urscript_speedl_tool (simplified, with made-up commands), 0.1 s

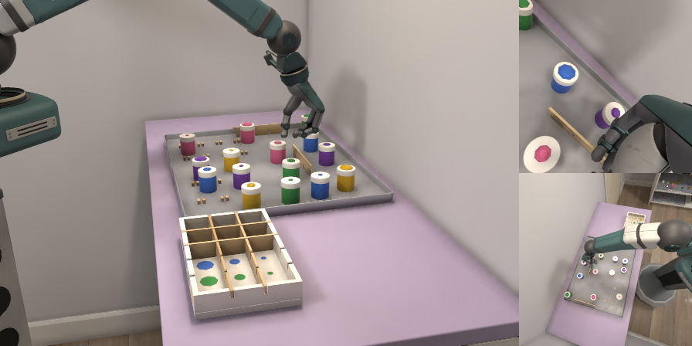R 80 417 1300, -34 94 -6, 91 34 22, 11, tips 15 18 125, 20 45 120, 5 41 112. Base. Camera 504, -1 37 93, 100 2 0

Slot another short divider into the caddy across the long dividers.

speedl(in_tool([0.163, 0.093, -0.022, 0.09, -0.24, -0.45]), a=5)
rq_move(227)
set_thumb([0.000, 0.000, 0.000])
set_index([0.000, 0.000, 0.000])
set_middle([0.000, 0.000, 0.000])
set_base([0.000, 0.000, 0.00])
